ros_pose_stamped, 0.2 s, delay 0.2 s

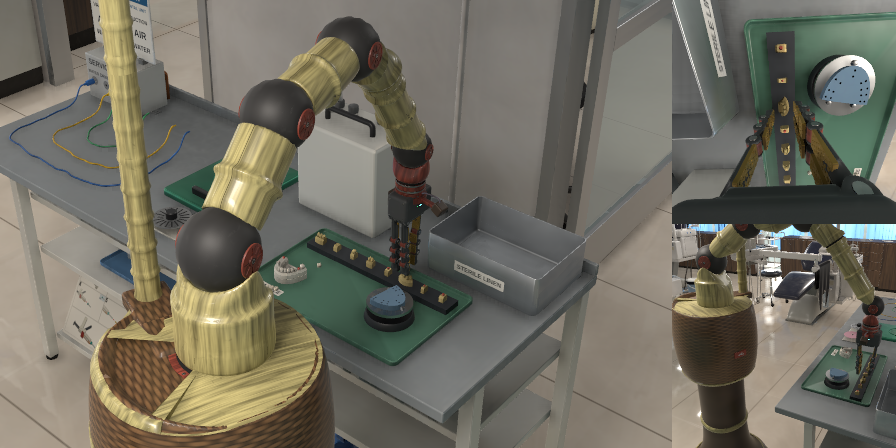R 603 350 80, -1 0 -100, -94 -35 1, 31. Base. Camera -417 -1181 1355, 41 74 -54, 88 -48 0
pose: {position: {x: 0.6029, y: 0.3503, z: 0.0802}, orientation: {x: 0.822, y: -0.569, z: -0.002, w: 0.003}}
gripper: {position: 0.0312}
base: {forward: 0.0000, left: 0.0000, turn_left: 0.000}

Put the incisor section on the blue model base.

pose: {position: {x: 0.6035, y: 0.3497, z: 0.0585}, orientation: {x: 0.822, y: -0.569, z: -0.001, w: 0.004}}
base: {forward: 0.0001, left: -0.0002, turn_left: 0.000}
